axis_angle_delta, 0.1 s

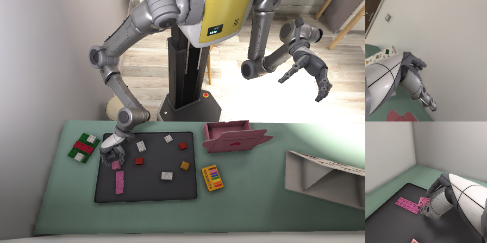R 353 -631 62, 53 -14 -83, -26 -97 0, 14, tips 15 30 134, 18 70 135, 7 48 68, -11 46 60. L 525 15 440, 47 -86 -20, -88 -46 -10, 104, tips 9 10 133, 25 -112 135, 6 -113 135, -11 -113 131. Base. Camera 677 -520 943, -38 25 -89, 47 88 5

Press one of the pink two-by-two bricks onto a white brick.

right position: -3.8 -4.0 0.1; rotation: 0.00 0.01 -1.00 10.2; gripper: 0.0; thumb: 0.4 3.4 -1.3; index: 0.5 -3.3 -1.5; middle: 0.0 0.0 0.0; ring: 0.0 0.0 0.0
left position: 0.0 0.0 0.0; rotation: -0.64 -0.75 0.18 0.1
base: 0.0 0.0 0.0
